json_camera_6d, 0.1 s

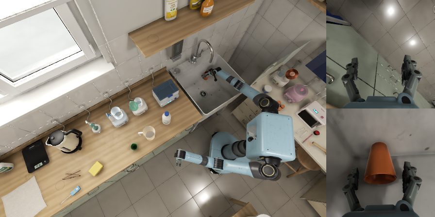R 514 -405 1964, -27 -3 96, -84 50 -22, 104. L 144 430 1440, 6 38 92, -21 91 -36, 104. Camera 1747, 0 -37 -93
{"right": {"position": [0.514, -0.405, 1.964], "rotation": [0.472, 0.868, 0.158, -0.841, 0.496, -0.216], "gripper": 0.104}, "left": {"position": [0.144, 0.430, 1.440], "rotation": [0.975, 0.175, -0.133, -0.212, 0.909, -0.359], "gripper": 0.104}}

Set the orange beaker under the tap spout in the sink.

{"right": {"position": [0.514, -0.405, 1.964], "rotation": [0.476, 0.866, 0.153, -0.841, 0.499, -0.209], "gripper": 0.064}, "left": {"position": [0.144, 0.430, 1.440], "rotation": [0.975, 0.175, -0.134, -0.212, 0.909, -0.359], "gripper": 0.104}}
